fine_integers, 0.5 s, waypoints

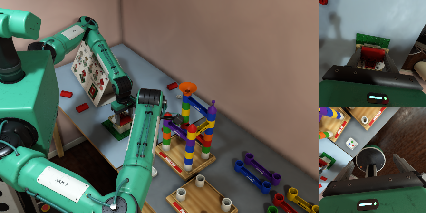R 482 -132 368, 0 0 -100, 0 -100 0, 110. L 383 316 93, 0 1 -100, -82 -57 0, 62. Base. Camera 436 -921 1234, 7 75 -65, 100 -8 2
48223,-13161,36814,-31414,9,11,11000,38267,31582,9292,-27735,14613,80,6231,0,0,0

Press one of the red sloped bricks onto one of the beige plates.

48537,-12974,36778,-31422,14,29,11000,38394,31609,9654,-27828,14651,71,5229,11,-25,-10
